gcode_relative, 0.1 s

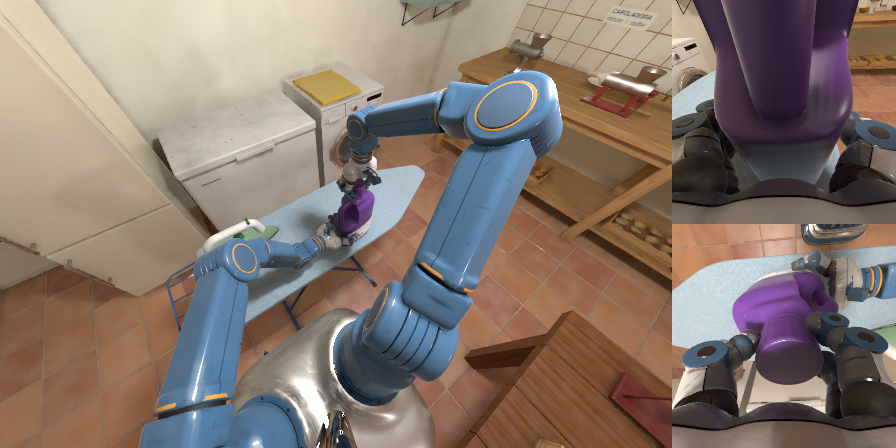R 418 -395 1153, 0 0 -100, 13 99 0, 41, tips 0 -32 115, 22 28 116, -22 35 117. L 417 -350 954, 10 -98 -17, -100 -10 1, 81, tips 0 53 116, 14 -51 117, -16 -49 117. Camera 40 -42 1680, 47 -33 -82, -58 -82 0

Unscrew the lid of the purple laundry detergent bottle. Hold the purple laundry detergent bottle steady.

T1 G91 G1 X0.0 Y0.0 Z0.0 A0.0 B0.1 C11.4 S25.4
T2 G91 G1 X0.0 Y0.0 Z0.0 A0.0 B0.0 C0.0 S65.9
